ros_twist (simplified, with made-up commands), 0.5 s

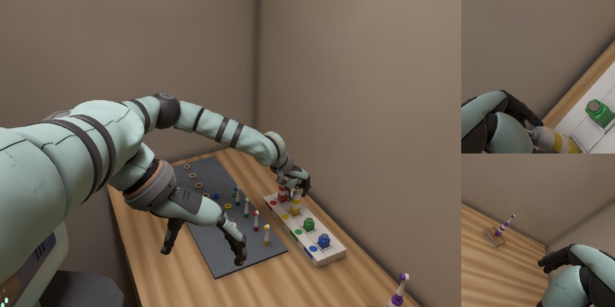R 342 33 1205, 0 0 -100, 100 0 0, 81, tips 13 -10 103, 18 89 104, 3 90 105. L 517 539 899, -1 -1 -100, -88 -48 2, 21, tips 13 -16 105, 13 -62 106, 5 -36 62. Base. Camera 423 -310 1586, -10 84 -54, 99 10 -2

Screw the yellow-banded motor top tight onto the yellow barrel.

right_twist: {linear: {x: 0.000, y: 0.000, z: 0.000}, angular: {x: 0.00, y: 0.00, z: 0.00}}
right_gripper: {position: 0.081}
right_thumb: {thumb_x: 0.000, thumb_y: 0.000, thumb_z: 0.000}
right_index: {index_x: 0.000, index_y: 0.000, index_z: 0.000}
right_middle: {middle_x: 0.000, middle_y: 0.000, middle_z: 0.000}
left_twist: {linear: {x: -0.002, y: 0.002, z: 0.001}, angular: {x: 0.01, y: 0.02, z: 1.87}}
left_gripper: {position: 0.021}
left_thumb: {thumb_x: 0.000, thumb_y: 0.000, thumb_z: 0.000}
left_index: {index_x: 0.000, index_y: 0.000, index_z: 0.000}
left_middle: {middle_x: 0.000, middle_y: 0.000, middle_z: 0.000}
cmd_vel: {linear: {x: 0.000, y: 0.000}, angular: {z: 0.000}}
